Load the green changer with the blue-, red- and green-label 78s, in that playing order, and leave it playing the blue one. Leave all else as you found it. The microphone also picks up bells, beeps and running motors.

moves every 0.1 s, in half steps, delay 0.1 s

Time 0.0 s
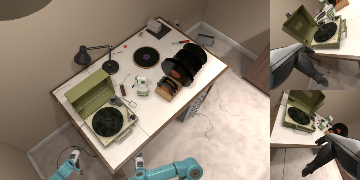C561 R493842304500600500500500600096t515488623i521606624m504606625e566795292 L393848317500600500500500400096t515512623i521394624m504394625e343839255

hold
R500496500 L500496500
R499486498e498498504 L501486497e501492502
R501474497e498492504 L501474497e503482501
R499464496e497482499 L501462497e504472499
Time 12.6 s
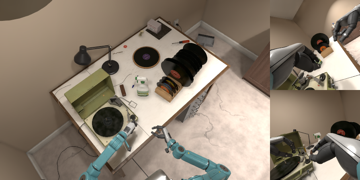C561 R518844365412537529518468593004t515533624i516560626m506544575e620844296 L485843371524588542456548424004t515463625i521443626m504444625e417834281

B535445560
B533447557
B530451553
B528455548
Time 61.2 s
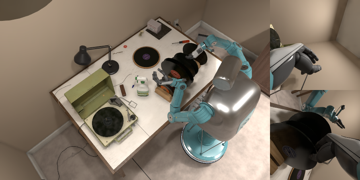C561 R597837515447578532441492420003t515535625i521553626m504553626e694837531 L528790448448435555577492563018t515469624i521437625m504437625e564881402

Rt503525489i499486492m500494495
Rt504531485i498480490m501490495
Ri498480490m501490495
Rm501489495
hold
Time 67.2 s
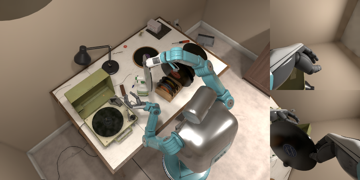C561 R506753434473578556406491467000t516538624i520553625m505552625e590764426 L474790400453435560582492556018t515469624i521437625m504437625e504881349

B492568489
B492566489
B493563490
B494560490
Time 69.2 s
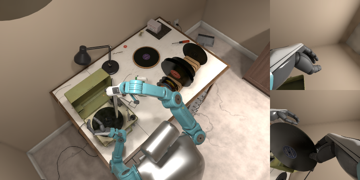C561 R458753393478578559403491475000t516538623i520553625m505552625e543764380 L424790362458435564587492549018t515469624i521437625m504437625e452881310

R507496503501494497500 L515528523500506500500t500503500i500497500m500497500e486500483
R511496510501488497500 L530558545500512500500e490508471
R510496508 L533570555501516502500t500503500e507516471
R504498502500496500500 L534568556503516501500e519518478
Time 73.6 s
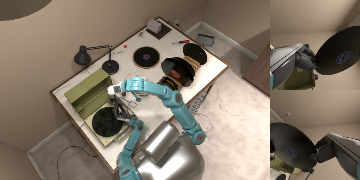C561 R459753395475578557405492470000t515537624i520552625m505553625e544764382 L459809395476434571596492525000t514461625i521446625m503445626e464881320

hold
hold
hold
R503496498
Lt507466483
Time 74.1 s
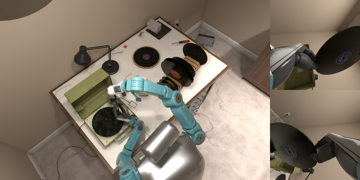C561 R459753395475578557405492470000t515537624i520552625m505553625e544764382 L459809395476434571596492525000t514461625i521447625m509446626e464881320

hold
hold
R504496499499500503500t501525489i499483492m499491495e513496506 L491500497497500507500t506470485i498515492
R506496501497500507500t500522491i499485493e521498515 L481500493496502512500t506472488i499513494m496513493
R508496505496502512500t500520492i499486494m500493496e529500526 L470498491493502519500t506474489i500512495
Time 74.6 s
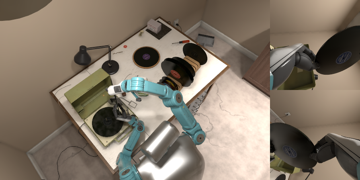C561 R459753395475578557405491470000t515537624i521552625m505553625e545764383 L459809395477434571597494525000t515461625i520447625m509446626e463881319

R509498506494502516500t500519493i500487494m501495497e535506535 L462498489490502525500t506475490i501511496m497512494
R510500508490502518500t500518493i502485493e538514540 L454496487489502531500t506477490i499511495m498511494
R512504507490502518500t499517493i500487494e538516540 L451494487489502534500t505478491
R512506507491502520500t498517494i498490496 L450490485487502535500i499510496m500510495
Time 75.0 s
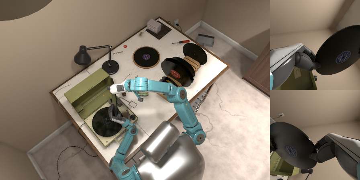C561 R461753396465577553407478472000t516537624i524552625m504552625e554766392 L450809393492436576596516523000t515461625i521446625m504446626e445879308

R512506507490502521500i497492497m500496498 L450488485487502535500i499509496m501509495
R512508507490502521500i498491496 L451486487487502535500t505478492m501509496
R510510508491500520500e525534539 L451484487489502534500
R507512507491500520500t498516494i498489495 L451484487489502534500t505479492
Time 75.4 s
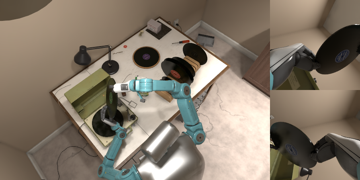C561 R462755397456575549410463475001t516537624i522553625m504552625e560770398 L441807391508443582590540519000t515461625i521446625m504446626e432873298

R507518507490502521500 L452486488487504535500
R509528506490502521500 L454492487487504535500
R508540505491502520500i499488495 L456500488489502534500t504479492
R506550506491502520500 L456506491489502534500
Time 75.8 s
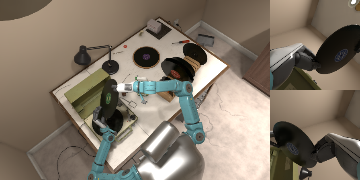C561 R464760399443570544418446480001t516537624i521553625m504552625e567780408 L430805388525456586575566512000t516461625i521446625m504447626e417860283

R503556505491502520500 L456510491487502535500
R503562505491502520500 L458514491487502535500
R502568503490500521500m500497499 L460516490489502534500
R501572504490500521500 L461518492489504534500
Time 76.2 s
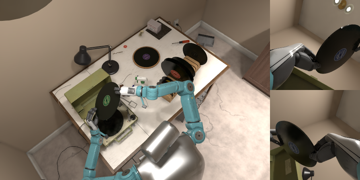C561 R464773400434563541427433485001t516537624i521553625m504552624e572794415 L422808386536472589555583504000t516462625i521446625m504447626e412849275

R499576503491502520500 L462520494487504535500
R498580501493502522500 L465520494487504535500t502479492i500509497
R496582501493502522500e506600513 L467522493487502535500
R496584501491500520500e502604503 L469524496487502535500
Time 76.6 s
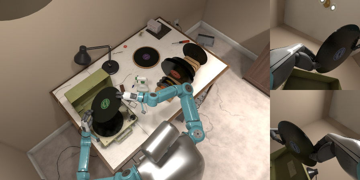C561 R463788400425555538438423490001t516536624i521553625m504551625e573809419 L415813385542488590535594496000t516462625i521446625m504447626e409842273

R494588499491500520500m500499499e501614494 L469524496487504535500
R492592498493502522500e501622483 L472528497486504533500
R490594499493502522500 L475528498487502535500
R489596498491502520500 L476530496487502535500
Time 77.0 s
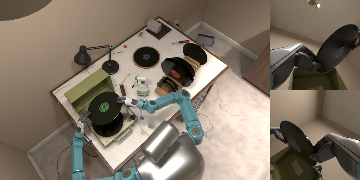C561 R461809400417543534453412497001t516536625i521553625m504551624e573840415 L408821385545511589506599485000t517462625i521446625m504447626e407835273

R487596499493502519500 L480534499487504532500
R490592499497500514500 L484544498491502523500t500479491m501507496
R496584498498500508500e515580450 L492556498494500513500
R499578498e518560457 L497566499497500507500
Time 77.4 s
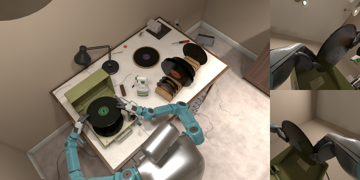C561 R458829400412535533464407501001t516536625i521553625m504551624e575864403 L404830384542526587486597478000t517462625i521446625m504448625e407834276

R500574500t497517493m500500501e518550457 L498570501
R503568501e518544457 L500568500
R503562501e515540461 L499562498
R503548501e510530467 L499548498
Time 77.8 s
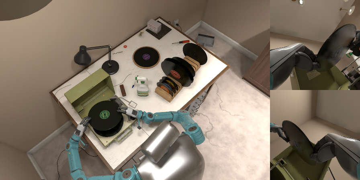C561 R458843400412534533465406501002t516536624i521553625m504551625e577872396 L404843384542527586484596477000t517463625i521446625m505448625e408839278

R502534499e506520477 L499534498
R502516499e505508490 L499516498t499478492i499508497m500506497
hold
hold
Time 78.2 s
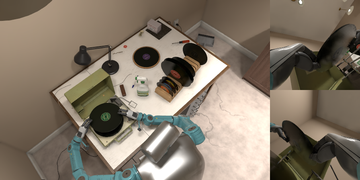C561 R458851400412534533465406501002t516535624i521553625m504551625e579878390 L404852384542527586484596477000t517463625i521446625m505448625e409842280

hold
hold
R501498502506500501500 L499500498504500502500
R501504502508500502500 L497504499509500503500
R498510501514500503500t496518493i500489495m500500499 L496512501514500503500
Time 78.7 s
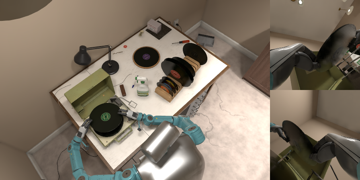C561 R458851400412533533465406500002t516535624i521553625m504551625e579878389 L404852384542527587484596478000t517462625i521446625m505448625e409843280

R497512499518500505500 L494514499517500503500t498478492
R497512499517500503500 L496512498515500505500
R500510500511500502500 L497508499512498504500
R501504502i498490496m501496498 L498504501
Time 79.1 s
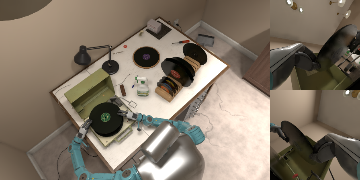C561 R457854400411527536468406490002t516535624i522553625m504552624e577884380 L403855384542518589481598489001t516463626i521446625m505448625e411847285

R501500502503502501500
hold
R503498501502500499500
R503498501
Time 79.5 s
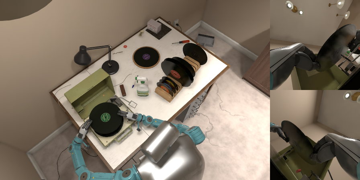C561 R457855400411525538469406488001t515536624i521553625m505551624e576886375 L403856385541516590480598491000t516462626i521446625m505448625e411848286

hold
Lt498478491
R502500499498500501500 L499500498498500501500
R502506499 L498502497
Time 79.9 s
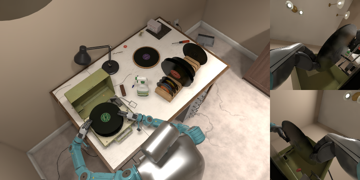C561 R457855400411525537469406488001t515536624i521553625m505551624e576886375 L403856385541517590480598491000t516462625i521446625m505448625e411848286

R502508499497500499500 L498504497496500501500
R502508499 L498506497
R502510499497500499500 L499508498
R502510499 L499510498498500501500
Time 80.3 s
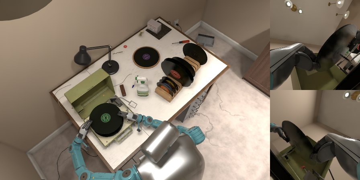C561 R457857399410526536469406490001t515536624i521553625m505551624e575888372 L403857384541518589480597489000t516462625i521446625m505448625e411848286

R501508502 L499510498
R501510502 L499510498t497478491i500507497m500506497
R503510501i500489496m500498499 L501510497
R502510499 L499510498
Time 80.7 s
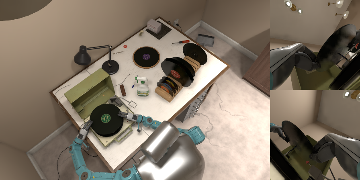C561 R457860400410526536469405490001t515536624i521553625m505551624e574889367 L403860384541519589480597489000t516462625i521446625m504448625e412849287

R503510501e490508466 L499510498
R500510500e488506467 L499510498
R500510500e493504478 L499510498
R502510499i498491496e497502485 L499510498
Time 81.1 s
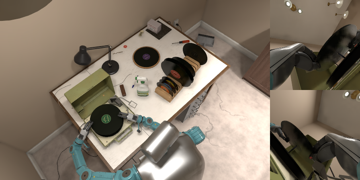C561 R457862400410526536469405490001t515535624i522553625m505551624e572891359 L403862384541519589480597489001t516462625i522446625m504447625e412850288

R502510499e499502491
R502504499e502500499
Re503500505 L499498498
Rt497518493i500489496e504500507
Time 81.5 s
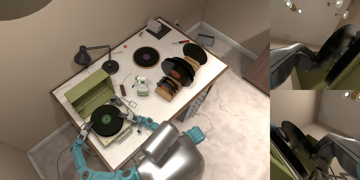C561 R457864400410526536469405490001t515535624i520553625m505551624e570891356 L403864384541519589480597489001t516462625i522446625m504448625e413851288

Re504500507
Re504500507
Ri499490496e504500507
R502498499500500500500
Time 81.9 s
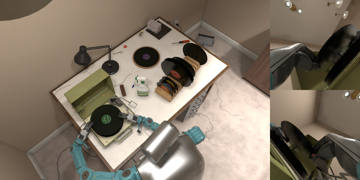C561 R457864400410526536469405491002t515535624i522553625m505551624e570891356 L403864384541519589480597489001t516462625i522446625m504448625e413851288

hold
Lt496478491
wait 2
R500502500t498510497i499495498m500499500
Rt501500500i500499500m500499500
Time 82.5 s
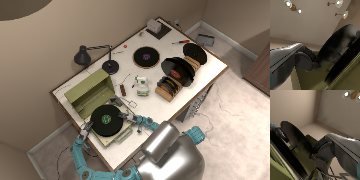C561 R457863400410525536469405491002t515535624i522553625m505551624e570891356 L403864384541519589480597489001t516462625i522446625m504447625e413851288

Rt500499500i500501500m500501500
Rt499499500i500502500m500502500
Rt499499499i500503500m500504500
hold
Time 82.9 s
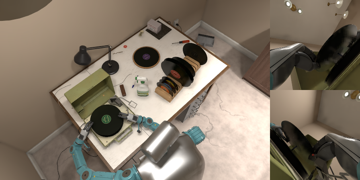C561 R457864400410526536469405491006t516532625i522554625m505552624e570891356 L403863384541519589480597489001t515462625i522446625m504447625e413851288

hold
hold
hold
hold
